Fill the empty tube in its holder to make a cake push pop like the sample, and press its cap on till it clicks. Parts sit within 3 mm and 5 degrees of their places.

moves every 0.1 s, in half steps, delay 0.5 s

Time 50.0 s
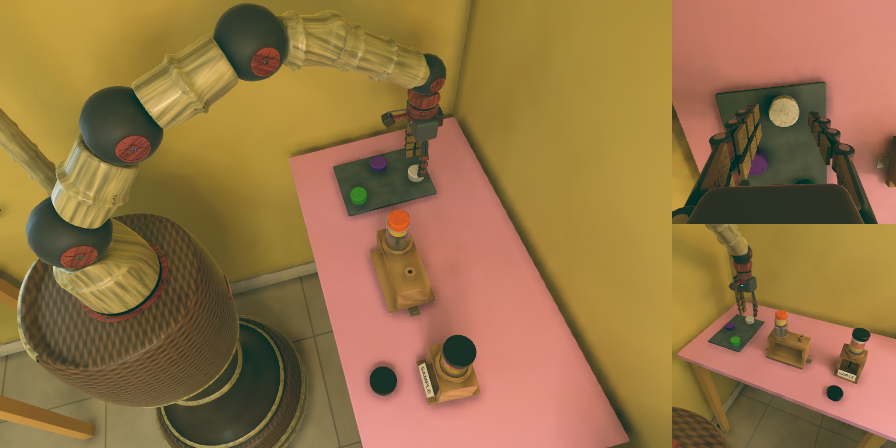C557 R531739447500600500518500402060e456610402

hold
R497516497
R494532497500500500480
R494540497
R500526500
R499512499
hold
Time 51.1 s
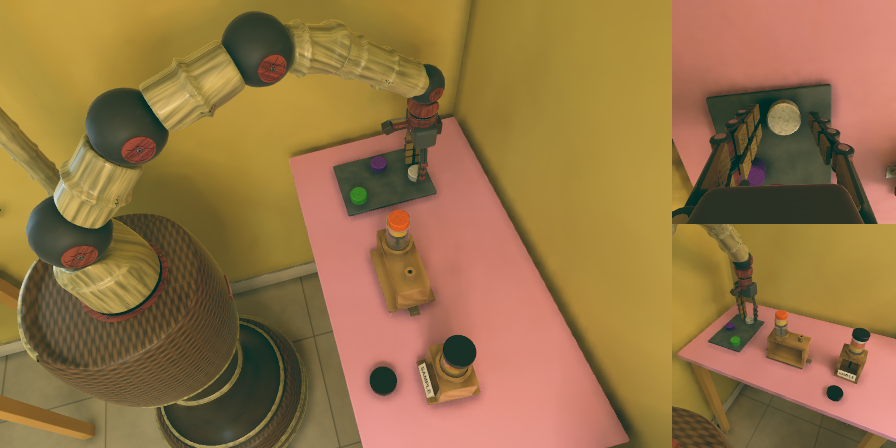C557 R531746447500600500518500402058e457615403

hold
hold
hold
hold
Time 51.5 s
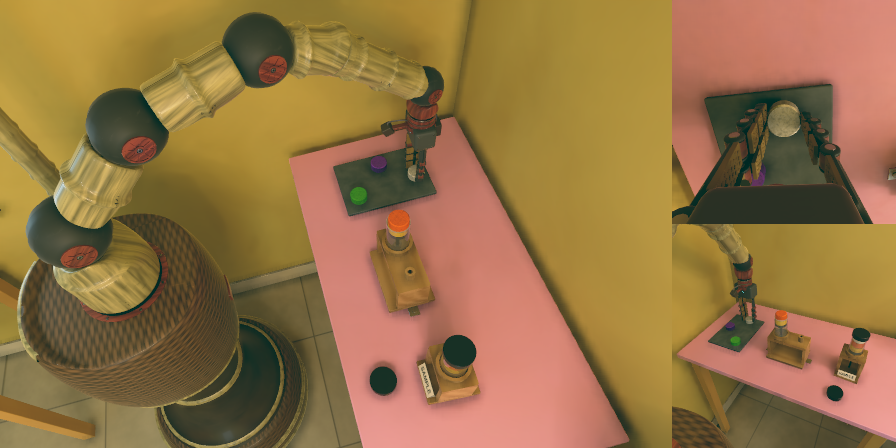C557 R531747447500600500518500402041e457615403

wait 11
R499488496
R499476496
R500456497
R499446499
R499458499
R497482497
hold
hold
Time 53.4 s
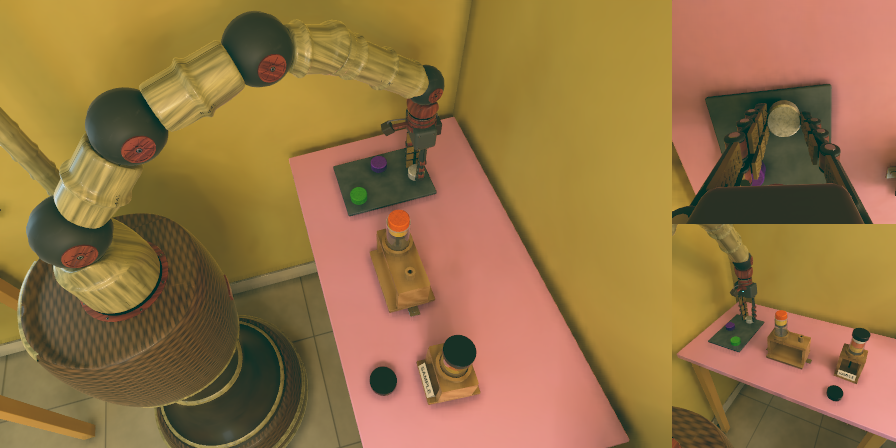C557 R531744447500600500518500402041e456612403

hold
hold
R497474497
R497450492
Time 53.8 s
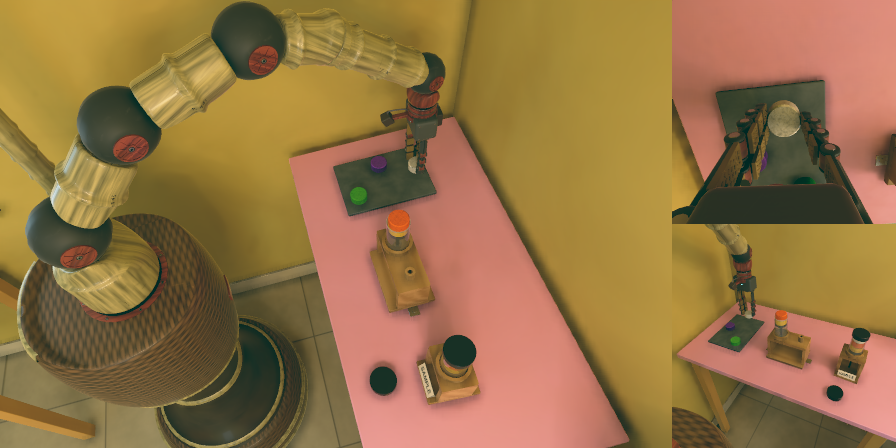C557 R531738447500600500518500402041e455609402

R494420480
R489410463
R486406446
R482412434
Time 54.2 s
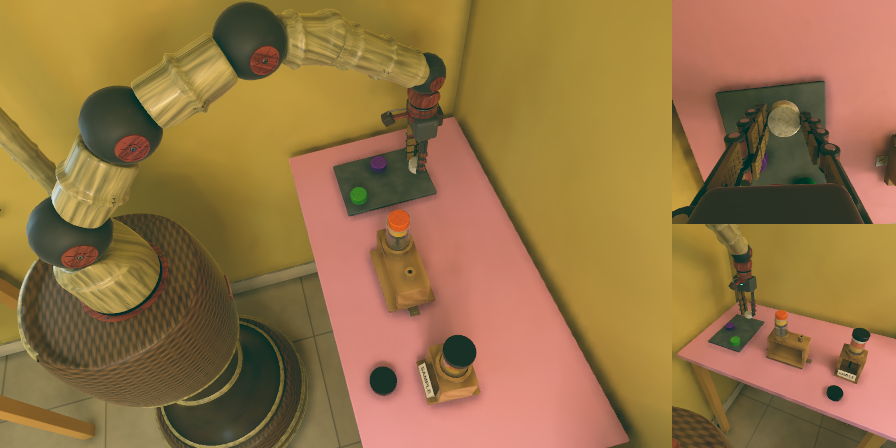C557 R531738447500600500518500402041e455609402

R480420424
R477428418
R475436412
R473440408
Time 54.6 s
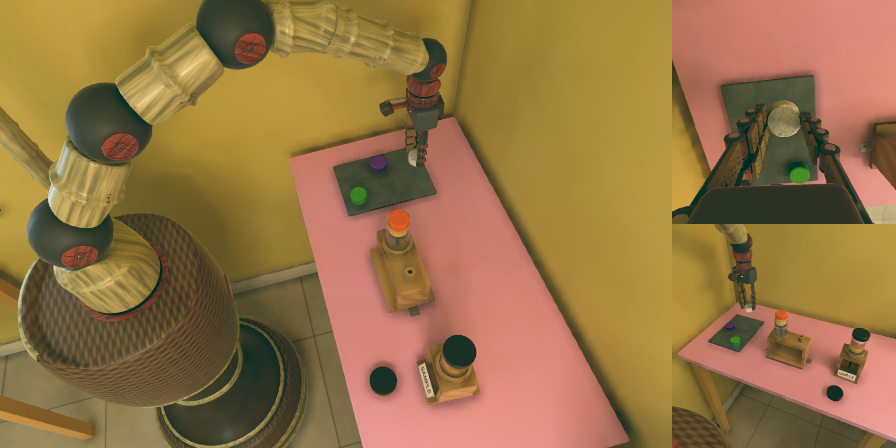C557 R530723442500600500518500402041e450596396

R475446404
R473450402
R473458400
R472464398
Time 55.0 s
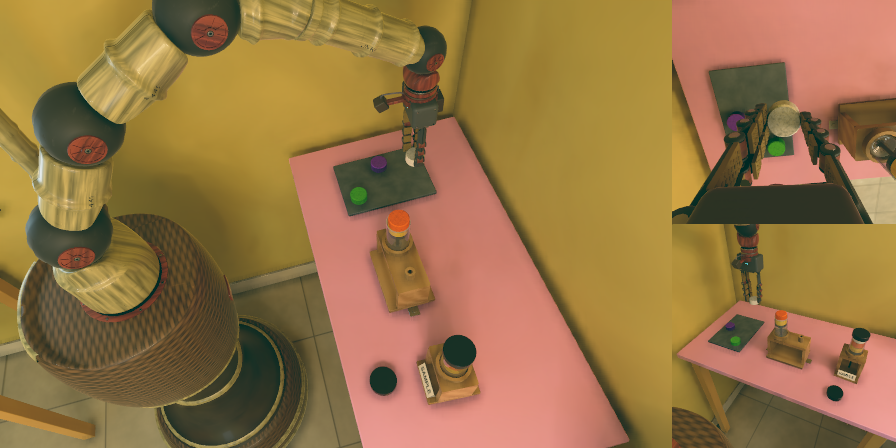C557 R526709429501600501518500402041e444586388

R472476398
R473484402
R479498422
R486504446
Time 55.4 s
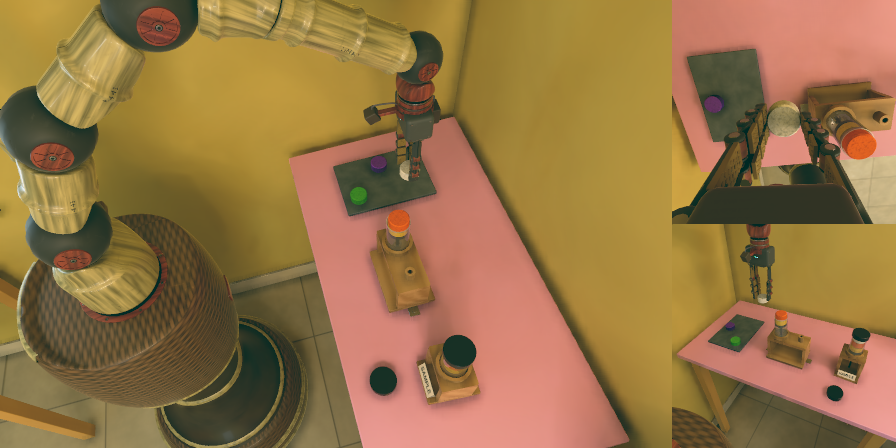C557 R521698410501600501518500402041e436575377

R492506472
hold
hold
hold
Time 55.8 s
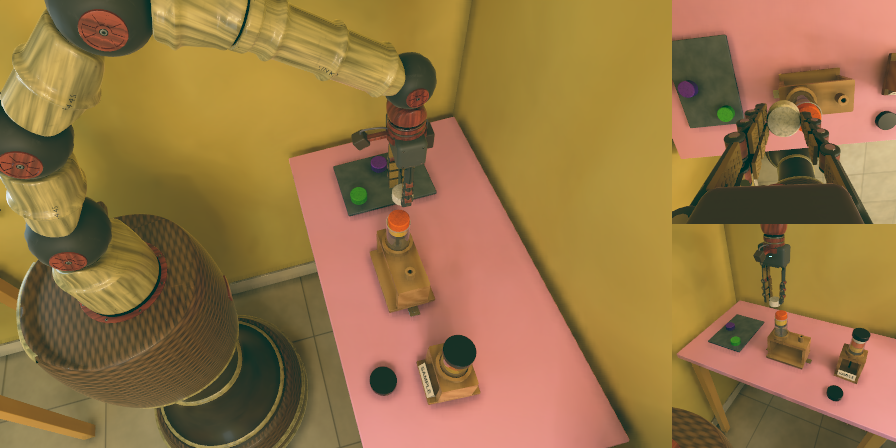C557 R516693390501600501518500402041e429568367

hold
hold
R497496500
hold
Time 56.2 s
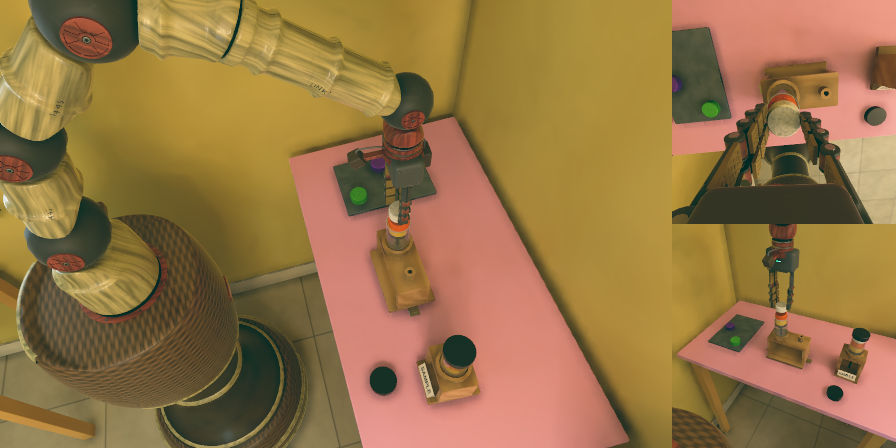C557 R515694383500600500518500402041e428568364

hold
hold
R497510497
R496522499
R497530500
